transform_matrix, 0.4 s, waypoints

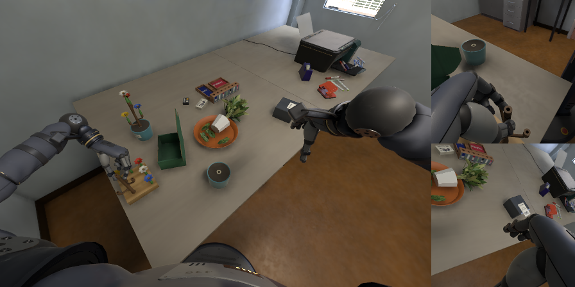R 440 -192 328, 0 0 -100, 100 0 0, 96, tips 15 -12 123, 21 106 124, 4 106 125, -13 107 122, -28 104 102. L 345 376 161, -58 -15 -80, -25 97 0, 6, tips 15 -32 124, 16 -63 125, 6 -43 75, -10 -40 66, -21 -39 60. Base. Camera 125 9 684, 61 7 -79, 12 -99 0
right matrix: 0.001 1.000 -0.001 0.440 1.000 -0.001 -0.001 -0.192 -0.001 -0.001 -1.000 0.328; gripper: 0.096; thumb: 0.015 -0.012 0.123; index: 0.021 0.106 0.124; middle: 0.004 0.106 0.125; ring: -0.013 0.107 0.122; little: -0.028 0.104 0.102
left matrix: -0.775 -0.251 -0.580 0.345 -0.201 0.968 -0.151 0.376 0.599 0.000 -0.801 0.161; gripper: 0.006; thumb: 0.015 -0.032 0.124; index: 0.016 -0.063 0.125; middle: 0.006 -0.043 0.075; ring: -0.010 -0.040 0.066; little: -0.021 -0.039 0.060
base: 0.000 0.000 0.000

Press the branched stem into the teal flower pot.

right matrix: 0.001 1.000 -0.001 0.440 1.000 -0.001 0.000 -0.192 0.000 -0.001 -1.000 0.328
left matrix: -0.775 -0.251 -0.580 0.345 -0.201 0.968 -0.151 0.376 0.599 -0.001 -0.801 0.161; gripper: 0.000; thumb: 0.014 -0.039 0.124; index: 0.016 -0.056 0.125; middle: 0.006 -0.044 0.074
